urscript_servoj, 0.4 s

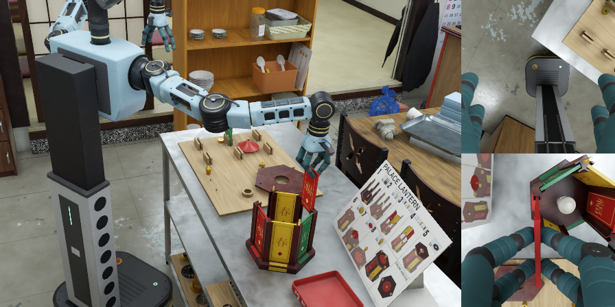R joints 109 108 -90 54 -105 101 -20, 171 -768 307, 0 0 -100, -82 57 0, 0, tips 19 -8 130, 19 7 131, -19 8 129, -19 -8 129. L joints 118 32 -95 96 -65 97 -25, 441 92 442, 0 0 -100, 0 -100 0, 112, tips 19 66 131, 19 -66 131, -19 -66 131, -19 66 131. Torso joints 809. Base. Camera -1047 -1258 1126, 72 47 -52, 57 -82 5
servoj([1.8964, 1.8770, -1.5773, 0.9475, -1.8308, 1.7558, -0.3430]) # right
rq_move(255) # right
set_thumb([0.019, -0.008, 0.130]) # right
set_index([0.019, 0.007, 0.131]) # right
set_middle([-0.019, 0.008, 0.129]) # right
set_ring([-0.019, -0.008, 0.129]) # right
servoj([2.0681, 0.5522, -1.6616, 1.6799, -1.1308, 1.6953, -0.4343]) # left
rq_move(0) # left
set_thumb([0.019, 0.066, 0.131]) # left
set_index([0.019, -0.066, 0.131]) # left
set_middle([-0.019, -0.066, 0.131]) # left
set_ring([-0.019, 0.066, 0.131]) # left
set_torso([0.809])
set_base([0.000, 0.000, 0.0000])

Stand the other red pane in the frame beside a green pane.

servoj([1.9973, 1.9024, -1.9771, 0.9178, -1.6764, 1.4838, -0.3418]) # right
set_thumb([0.019, 0.007, 0.123]) # right
set_index([0.019, -0.017, 0.116]) # right
set_middle([-0.019, -0.009, 0.120]) # right
set_ring([-0.019, 0.009, 0.120]) # right
servoj([2.0673, 0.5526, -1.6623, 1.6811, -1.1316, 1.6943, -0.4340]) # left
set_base([0.000, 0.000, -0.0002])
